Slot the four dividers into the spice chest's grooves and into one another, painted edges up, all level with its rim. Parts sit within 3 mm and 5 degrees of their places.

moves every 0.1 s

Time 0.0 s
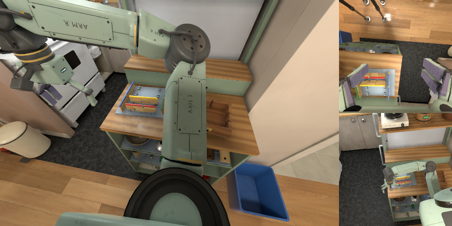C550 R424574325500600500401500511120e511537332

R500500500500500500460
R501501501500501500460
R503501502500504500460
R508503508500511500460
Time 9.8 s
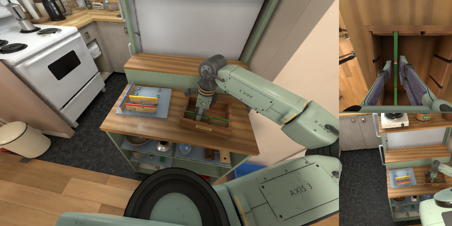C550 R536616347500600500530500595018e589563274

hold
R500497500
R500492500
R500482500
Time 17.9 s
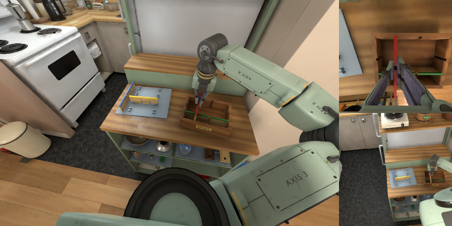C550 R536604358503600508596500471005e586557280

R500505501495499501500
R500507501495499501500
R501509501496500501500
R501510501
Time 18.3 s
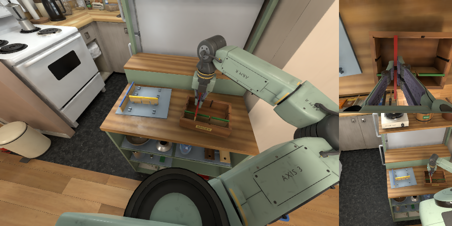C550 R536607359501600501596499471005e585558283

R501511501499500500500
R500512500
R500513500
R500513500
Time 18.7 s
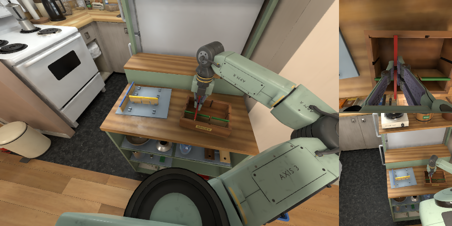C550 R536611359501600500596499471005e585561284

R500512500
R500509500
R501507500
R501505500
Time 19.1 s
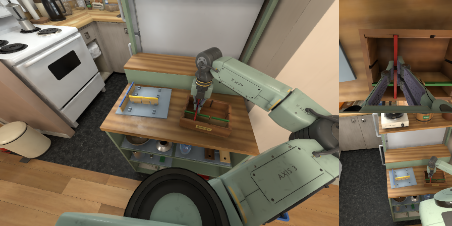C550 R536616359501600500596499471005e586563284

R500502500
hold
hold
R500501500500500500512
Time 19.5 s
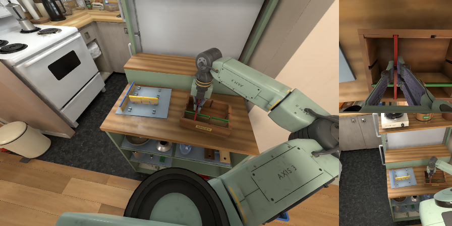C550 R536616359501600500596499470006e586563284

hold
hold
hold
R500497500
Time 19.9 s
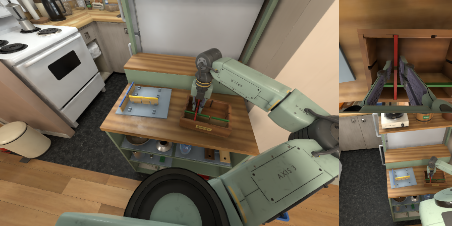C550 R536616359501600500596499470018e586563284

R500492500
R500483500
R500471500
R496468501500499500500
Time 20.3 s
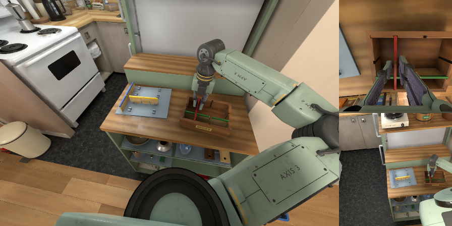C550 R536609359501600500596499470018e585559284

R489475503
R477485508500499500500
R462495512500498500500
R449499516500498500500
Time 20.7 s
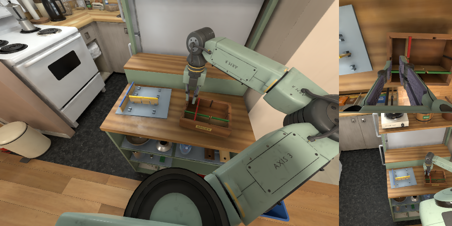C550 R523602363501600500596499473018e580554291

R442500518500498500500e472496544
R440500519500497500500
R438500519500497501500
R437500520500497501500
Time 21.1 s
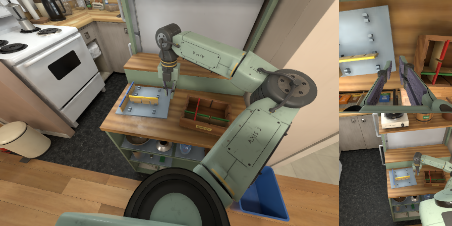C550 R498602371501600499597499477018e567552310

R439500519501497500500
R437500520501497500500
R438500520501497501500
R437500520
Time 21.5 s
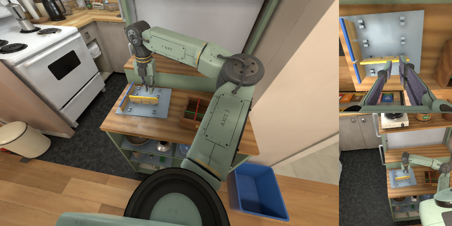C550 R471602379500600499598499481018e547551326

R438500519501498501500
R441501518501497500500
R447502517501497500500
R459504514501498501500
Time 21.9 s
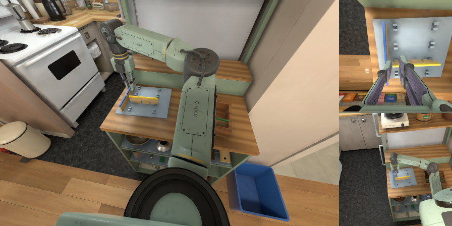C550 R447602386501600499599499484018e523551336

R475507509
R487508505
R495506502
R500503501
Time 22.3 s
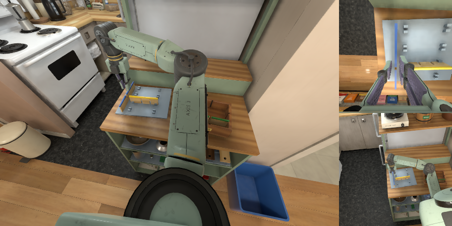C550 R442605388500600500599500485018e516553338

hold
hold
hold
R499506500
R499512499
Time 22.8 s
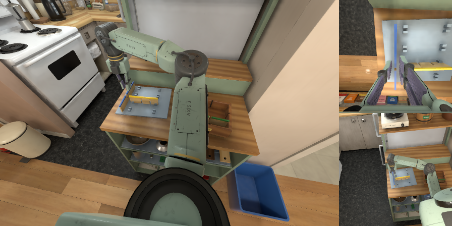C550 R442606388500600500599500485018e517554338

R499517499
R500518500e502512503
R500518500
R500516500
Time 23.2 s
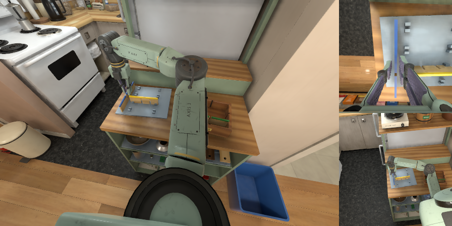C550 R442613388500600500599500485018e517558339

R500511500
R500507500500499500482
R500504500
hold
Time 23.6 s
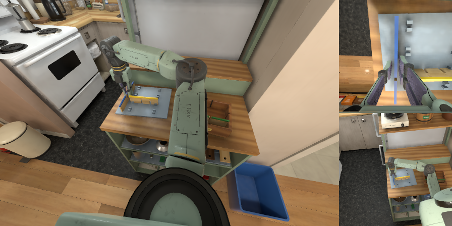C550 R442617388500600500599500486014e518560339

hold
hold
hold
hold
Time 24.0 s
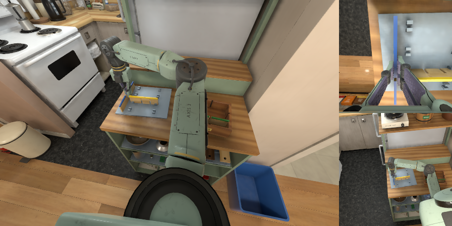C550 R442617388500600500599500486006e518560339

hold
R500499500
R500495500
R500489500
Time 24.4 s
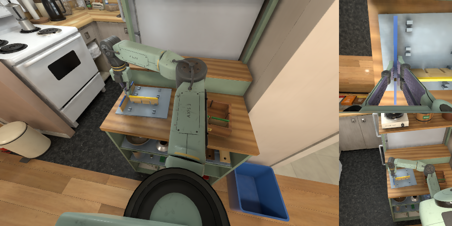C550 R442616388500600500599500486005e518559339

R500476500
R500464500
R501459499
R504463498500499500500
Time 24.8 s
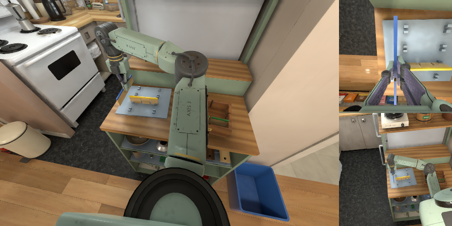C550 R442603388500600500599500486005e516553338

R515476496500495500500
R528488493500489499500
R544497487500483500500
R556499483500478500500
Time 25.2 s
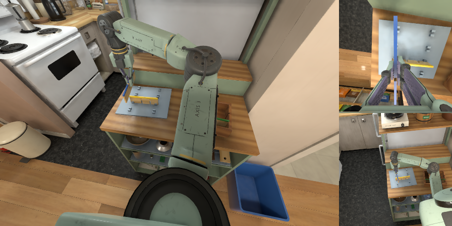C550 R453596385500600501600500500005e527550334

R564500481500475500500
R564500480500475500500
R567500480500474499500e558511469
R566500480500474499500
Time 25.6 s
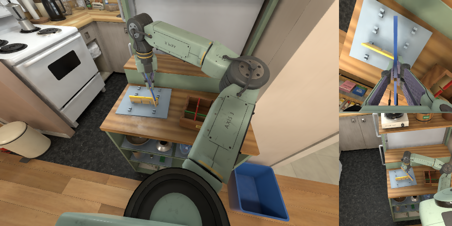C550 R480596377499600503593500536005e552552323

R567501480500474500500
R567500480500474500500e547502454
R567500480500474500500e542501452
R566500479500474500500e536498450
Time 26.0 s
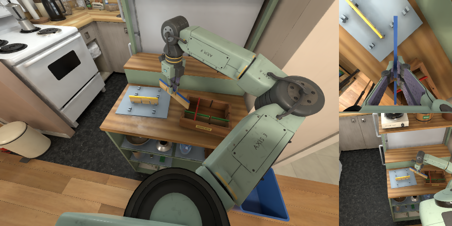C550 R508596368498600504573499568005e572555304

R566500480499474500500e532500449
R566500480500474500500e527504451
R560501482500476501500e521501454
R552502484500480501500e515500461
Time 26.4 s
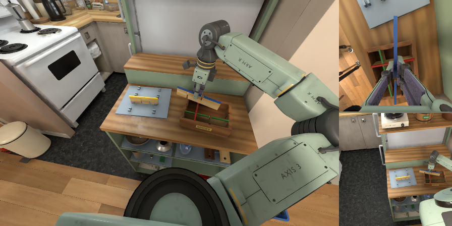C550 R534596360495600503543499590005e584556283

R537504489500486500500
R520506494500492499500
R509505498499496499500
R503503500
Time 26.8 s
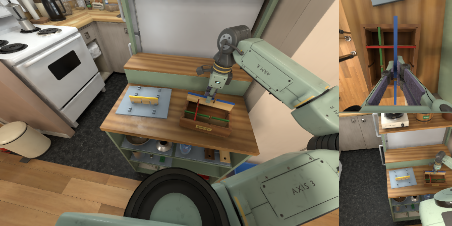C550 R546598356495600502530499595005e587558276

hold
R499501500
hold
R500500500
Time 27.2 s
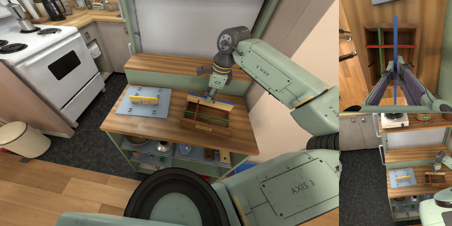C550 R546599356495600502530500595005e587558276

hold
R500503500501500500500
R500506500501500501500
R501507499
R501507500
